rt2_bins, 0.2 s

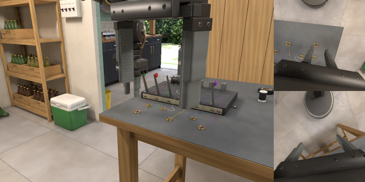R 311 -61 1091, 0 0 -100, 0 100 0, 110. L 540 348 929, 0 0 -100, -23 97 0, 36. Base. Camera 159 -255 1159, 53 79 -30, 83 -56 -2

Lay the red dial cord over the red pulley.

0 128 128 128 128 128 128 0 132 121 107 128 129 134 172 128 128 128
